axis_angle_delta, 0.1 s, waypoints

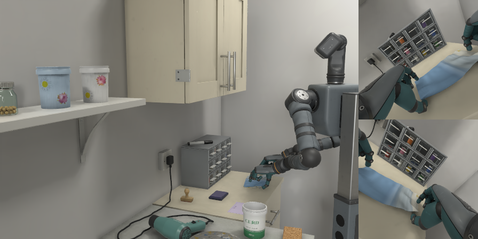R 416 124 23, 17 35 -92, 62 69 37, 19, tips 15 24 124, 15 71 125, 6 43 74, -10 40 66, -22 39 60. L 272 254 27, 34 18 -92, -67 -64 -37, 38, tips 15 -11 123, 15 -84 125, 7 -43 75, -10 -40 66, -21 -39 60. Camera -1285 1165 621, 94 -30 -15, -31 -95 -1

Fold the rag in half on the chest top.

right position: -0.1 -0.3 0.3; gripper: 2.4; thumb: 0.0 -0.5 0.1; index: 0.0 0.0 0.0; middle: 0.0 0.0 0.0; ring: 0.0 0.0 0.0; little: 0.0 0.0 -0.1
left position: -0.5 -0.2 -0.2; rotation: 0.14 0.99 0.01 0.4; gripper: 5.4; thumb: -0.1 1.5 0.0; index: 0.0 0.0 0.0; middle: 0.0 0.0 0.0; ring: 0.0 0.0 0.0; little: 0.0 0.0 0.0
